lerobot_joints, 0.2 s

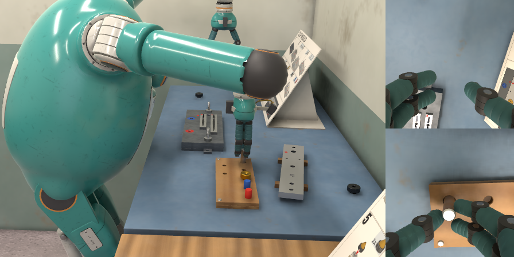R joints 84 65 -73 128 -100 83 6, 366 -160 52, 0 1 -100, -23 -97 -1, 8, tips 0 -14 146, 12 12 147, -12 8 147. L joints 104 92 -80 106 -76 87 29, 456 360 203, 1 0 -100, 99 -15 1, 30, tips 0 24 145, 12 -22 147, -12 -22 147. Torso joints 446. Base. Camera -16 -1275 533, 21 92 -34, 98 -21 2
{"right_j1.pos": 83.6, "right_j2.pos": 64.6, "right_j3.pos": -72.6, "right_j4.pos": 128.3, "right_j5.pos": -99.5, "right_j6.pos": 82.6, "right_j7.pos": 6.1, "right_grip.pos": 6, "right_thumb_x.pos": 0.0, "right_thumb_y.pos": -14.4, "right_thumb_z.pos": 145.9, "right_index_x.pos": 11.5, "right_index_y.pos": 12.5, "right_index_z.pos": 147.4, "right_middle_x.pos": -11.5, "right_middle_y.pos": 8.5, "right_middle_z.pos": 146.9, "left_j1.pos": 104.1, "left_j2.pos": 91.9, "left_j3.pos": -80.2, "left_j4.pos": 106.1, "left_j5.pos": -75.7, "left_j6.pos": 87.2, "left_j7.pos": 28.6, "left_grip.pos": 24, "left_thumb_x.pos": 0.0, "left_thumb_y.pos": 24.4, "left_thumb_z.pos": 145.4, "left_index_x.pos": 11.5, "left_index_y.pos": -22.4, "left_index_z.pos": 146.8, "left_middle_x.pos": -11.5, "left_middle_y.pos": -22.4, "left_middle_z.pos": 146.8, "t1.pos": 446.3, "forward.pos": 0.0, "left.pos": 0.0, "turn_left.pos": 0.0}

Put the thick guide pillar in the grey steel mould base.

{"right_j1.pos": 83.6, "right_j2.pos": 64.6, "right_j3.pos": -72.6, "right_j4.pos": 128.3, "right_j5.pos": -99.5, "right_j6.pos": 82.6, "right_j7.pos": 6.1, "right_grip.pos": 2, "right_thumb_x.pos": 0.0, "right_thumb_y.pos": -10.9, "right_thumb_z.pos": 144.4, "right_index_x.pos": 11.5, "right_index_y.pos": 8.9, "right_index_z.pos": 145.9, "right_middle_x.pos": -11.5, "right_middle_y.pos": 7.0, "right_middle_z.pos": 145.9, "left_j1.pos": 104.1, "left_j2.pos": 91.9, "left_j3.pos": -80.2, "left_j4.pos": 106.1, "left_j5.pos": -75.7, "left_j6.pos": 87.2, "left_j7.pos": 28.6, "left_grip.pos": 24, "left_thumb_x.pos": 0.0, "left_thumb_y.pos": 24.0, "left_thumb_z.pos": 146.0, "left_index_x.pos": 11.5, "left_index_y.pos": -23.2, "left_index_z.pos": 146.9, "left_middle_x.pos": -11.5, "left_middle_y.pos": -23.2, "left_middle_z.pos": 146.9, "t1.pos": 446.3, "forward.pos": -0.1, "left.pos": 0.2, "turn_left.pos": 0.0}
